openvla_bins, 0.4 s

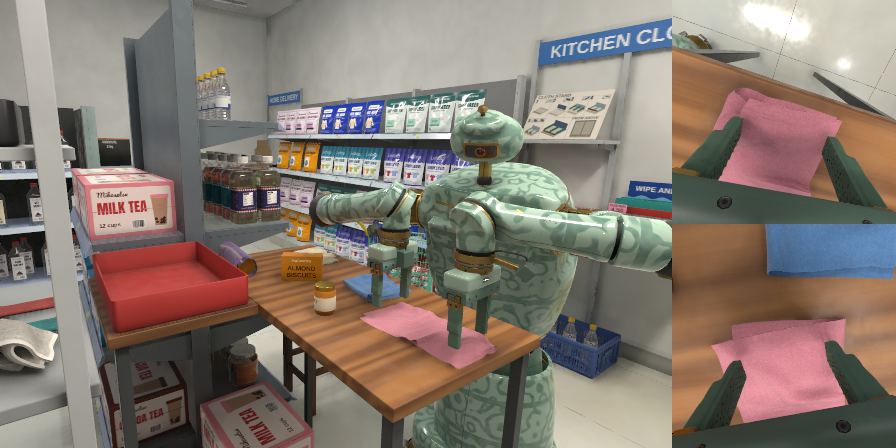R 121 160 892, -2 98 20, 77 -11 63, 77. L 237 195 723, -1 98 19, -76 12 -64, 77. Base. Camera 374, 2 -98 -20

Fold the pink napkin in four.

125 118 123 129 77 118 171 138 116 129 130 80 120 170 128 128 128
